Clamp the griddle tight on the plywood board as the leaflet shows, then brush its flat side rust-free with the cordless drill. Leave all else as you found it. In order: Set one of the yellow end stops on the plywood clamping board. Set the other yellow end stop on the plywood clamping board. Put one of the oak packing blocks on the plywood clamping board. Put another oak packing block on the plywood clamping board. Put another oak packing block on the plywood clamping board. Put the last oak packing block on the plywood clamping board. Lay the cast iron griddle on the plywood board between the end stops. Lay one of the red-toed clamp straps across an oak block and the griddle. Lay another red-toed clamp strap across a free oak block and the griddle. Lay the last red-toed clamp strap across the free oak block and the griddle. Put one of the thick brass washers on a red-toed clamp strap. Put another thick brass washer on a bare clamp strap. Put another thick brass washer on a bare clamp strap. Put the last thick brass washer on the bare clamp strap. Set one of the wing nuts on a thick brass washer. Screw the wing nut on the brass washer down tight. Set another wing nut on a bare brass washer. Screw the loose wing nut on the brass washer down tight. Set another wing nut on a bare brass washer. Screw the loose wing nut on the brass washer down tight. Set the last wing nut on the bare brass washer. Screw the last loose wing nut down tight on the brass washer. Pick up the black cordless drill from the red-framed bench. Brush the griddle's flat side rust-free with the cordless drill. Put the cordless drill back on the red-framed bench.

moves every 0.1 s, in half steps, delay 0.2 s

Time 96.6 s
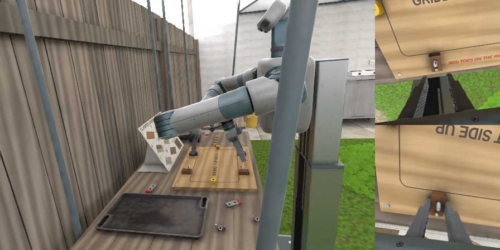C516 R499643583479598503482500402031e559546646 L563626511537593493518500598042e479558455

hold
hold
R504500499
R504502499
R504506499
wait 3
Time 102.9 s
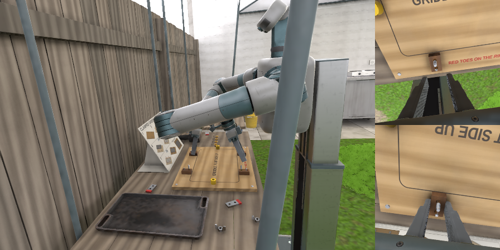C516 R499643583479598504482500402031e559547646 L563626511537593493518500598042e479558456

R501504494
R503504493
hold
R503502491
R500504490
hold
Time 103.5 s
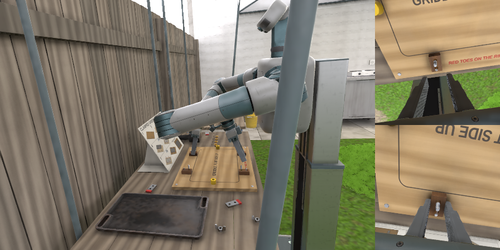C516 R499643583479598503483500401031e558547646 L563626511537593493518500598042e479558455

R500502488
R500502486
R498502486
R496502487
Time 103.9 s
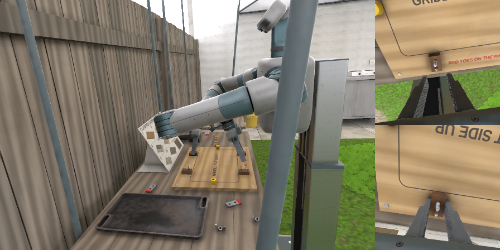C516 R499643583479598504483501401031e558547645 L563626511537593493518500598042e479558455

R497502492498498500500
R497502496500498500500
R498502498500500502500
R498500500500502502500
R500496502500504502500
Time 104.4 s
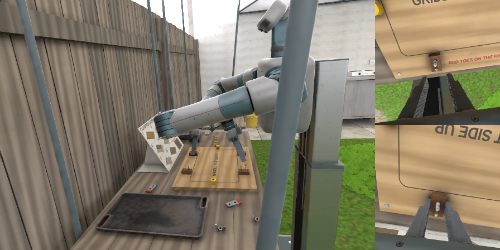C516 R499643583480598504483501401031e558547645 L563626511537593493518500598042e479558455

R501494504
R503496506500504502500
R505500503
R504504501
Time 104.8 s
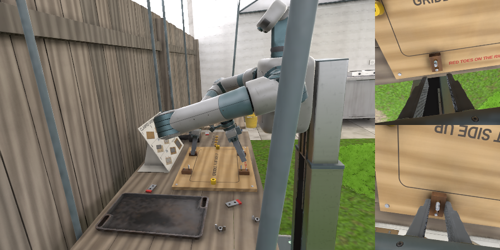C516 R499643583480598505482501402031e558547645 L562626511537593493518500598042e479558455

R504506501
R502508502502500500500
R502508502502498498500
R502506502
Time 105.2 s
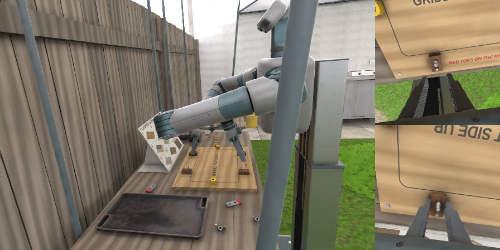C516 R499643583479598505481501402031e559547646 L563626511537593493518500598042e479558455

hold
R503504504
R501504504
R499504506
hold
R497506509
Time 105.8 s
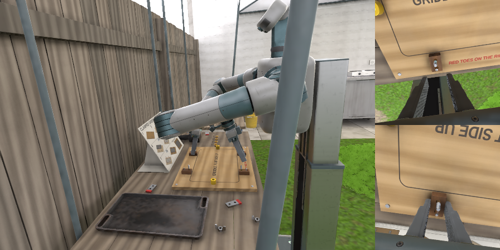C516 R499643583479598504482501402031e559547646 L563626511537593493518500598042e479558455

R496504511
R496504513
hold
R498504511
R499504504502500502500
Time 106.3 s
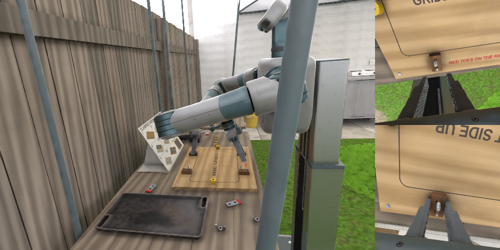C516 R499643583479598504482500402031e559547646 L563626511537593493518500598042e479558455

R500504502500500502500
R502504500
R503500495
R505498493
R505498491
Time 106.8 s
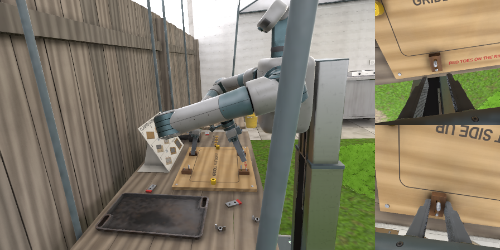C516 R499643583479598504482500402031e559547646 L563626511537593493518500598042e479558455

R505500491
R505502491
R505504491
R504504487
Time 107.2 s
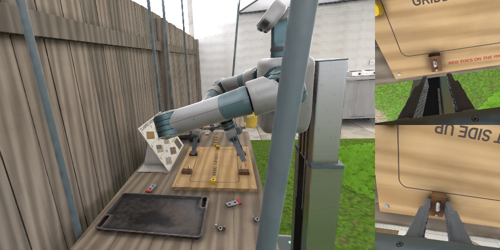C516 R499643583479598504482500402031e559548646 L563626511537593493518500598042e479558455

hold
R504504489
R502504489
R503502491
R503500493
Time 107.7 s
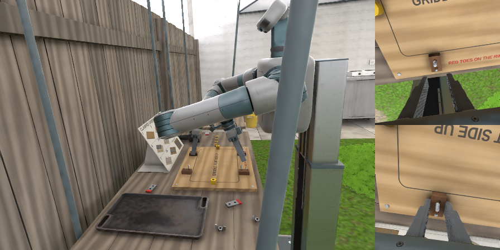C516 R499643583479598505482501402031e558548646 L563626511537593493518500598042e479558455

R501496496
R502496498
R502498502
R500502502
R500504502
R500506502
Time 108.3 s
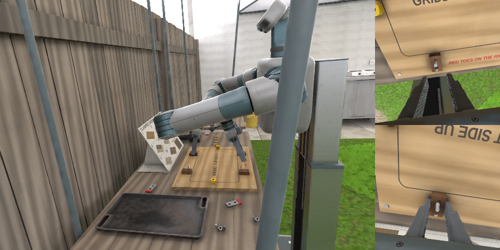C516 R499643583479598504482500402031e559548646 L563626511537593493518500598042e479558455

hold
R502506500
hold
R502506502
R501506504
R501504504
R503504506
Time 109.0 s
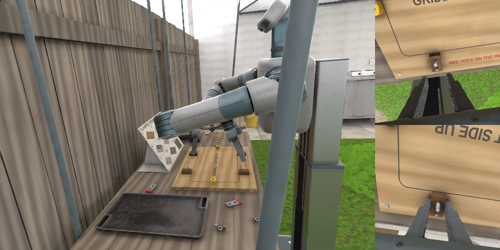C516 R499643583479598504482500402031e559548646 L563626511537593493518500598042e479558455

R503504506
R503504506
R503506508
R506506509
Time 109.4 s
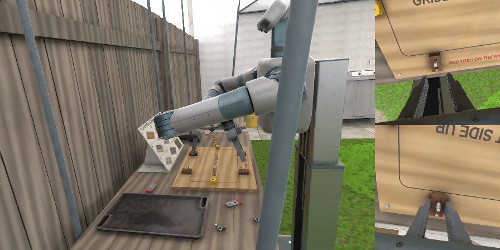C516 R499643583478598503483500402031e560548646 L563626511537593493518500598042e479558455

R508504511
R510506510
R510506512
R510504510
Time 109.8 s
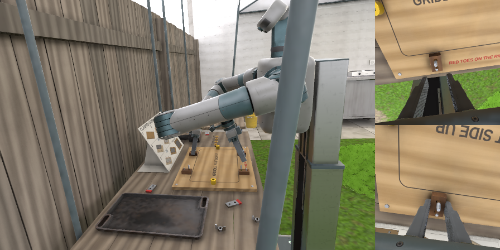C516 R499643583478598503483499402031e560548646 L563626511537593494518500598042e479558455

R507502507
R507498503
R504500501502502498500
R504502497
R501504496502504498500
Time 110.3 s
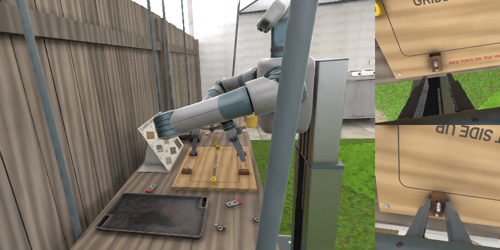C516 R499643583478598503482499402031e560548646 L563626511537593493518500598042e479558456

R501506496
R501506496502500498500
hold
hold
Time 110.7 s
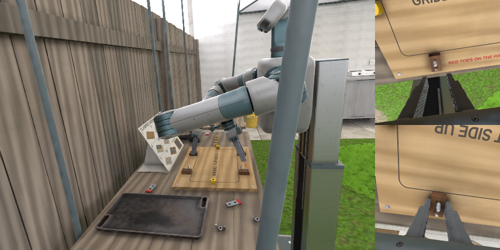C516 R499643583478598504481499402031e560548646 L563626511537593493518500598042e479558456

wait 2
R504504497
R505504495
hold
R507504495
hold
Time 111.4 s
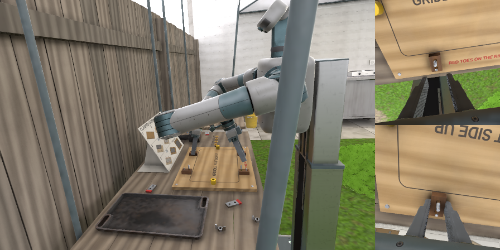C516 R499643583478598504482500402031e559548646 L563626511537593493518500598042e479558455

R509504492
R511504492
hold
R513506492
R512506490
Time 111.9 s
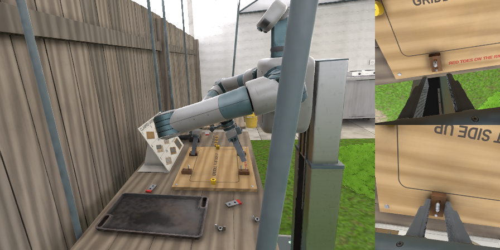C516 R499643583478598504482500402031e559548646 L562626511537593493518500598042e479558455

R514506487
R514504485500500498500
R512506488
R508506490
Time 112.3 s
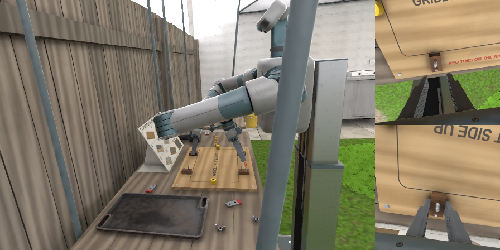C516 R499643583478597504482500402031e559548646 L562626511537593493518500598042e479558455

R505506493
R504504497
R500504500
R498506502
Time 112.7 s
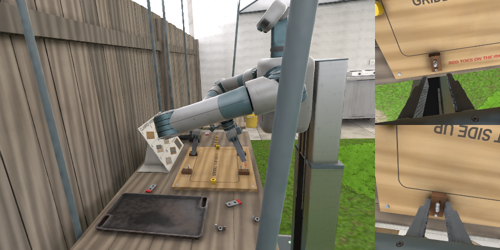C516 R499643583477597505481501402031e559548646 L563626511537593493518500598042e479558455

R497506505
hold
R499504504
hold
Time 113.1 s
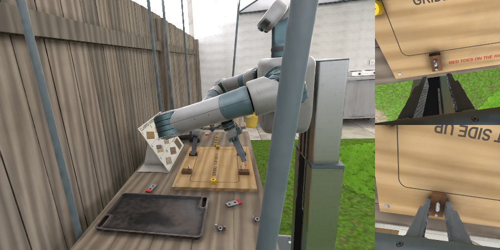C516 R499643583478598504482500402031e559548646 L563626511537593493518500598042e479558455

R500504502
R500504500
R498506500
R496506501
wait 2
R500498498500500500500
hold
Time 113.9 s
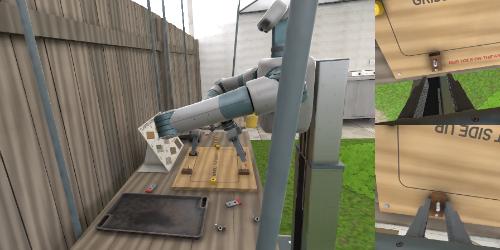C516 R499643583479598504482500402031e559548646 L563626511537593493518500598042e479558455

hold
hold
R502498498
hold
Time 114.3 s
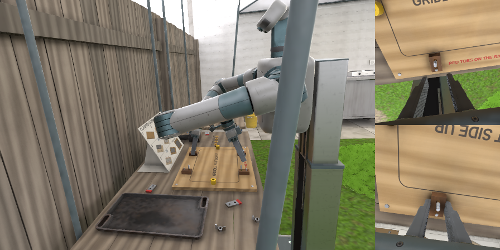C516 R499643583479598504482500402031e559548646 L563626511537593493518500598042e479558455

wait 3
R502498498500500500511 L462500480497490505508
L422500463494480511500
L380500444491468516500
R502494498 L358500434487462519500
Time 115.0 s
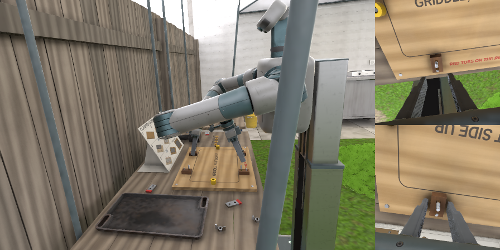C516 R499643583479598503482500402042e559548646 L558626509535593494514502599050e478556451

R500474498 L345500428485460521500
R497448496500502500500 L341500427485458521500
R498420480500508500500 L341500427486458523500
R502408453498518498508 L340500425486458523500
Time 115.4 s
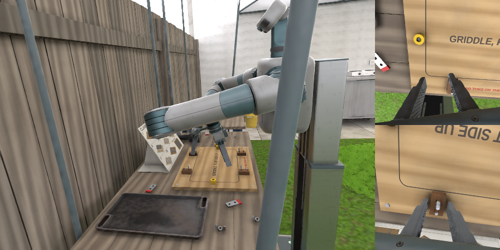C516 R499641583479598504482500402042e559548646 L538626500528596494495508600050e474551437

R508424407497532496500 L340500423486458523500
R511452368495546495500e380512432 L340500423486458523500
R516478341495556495500e355534406 L338500423486458523500
R516490329493560495500e349544385 L338500423484458523500
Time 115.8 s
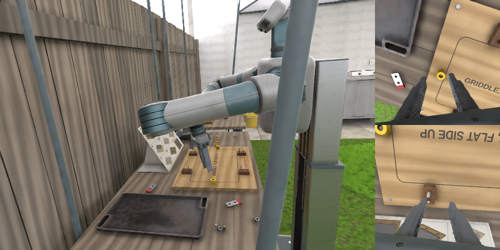C516 R499629575480598504471499404050e555544645 L512626489518598492471514595050e474543418

R520496326493562495500 L340500423486458523500
R519498324491564495500 L342498424486458523500e510468452
R521498322491564494500 L340498423486458523500
R519498322491564494500 L340498425486458523500
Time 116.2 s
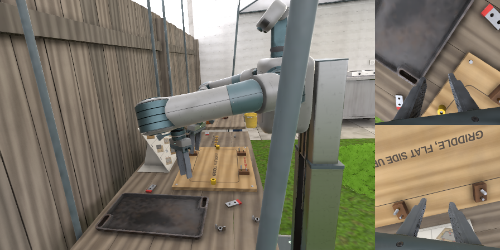C516 R501627548485599507442497419050e532550629 L486627478509599487448516584050e475538406

R519498322491564495500 L340498423484458523500
R519498322491564495500 L342496425484458523500
R521498322491564495500e433540329 L342496425484458523500e497492507
R521498322491562495500e439516330 L342496425486458523500e493494516
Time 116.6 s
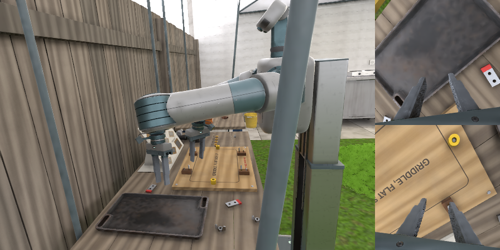C516 R503627520491599507417496444050e514560604 L461627466502598480428515568050e477534400

R519498324491562495500e452512332 L342498425486460523500e492498526
R519498324491562495500e467518335 L342498425486460523500
R519498324491564495500e473504338 L343496426486460523500
R520500326491562495500e484500342 L345498428486460523500
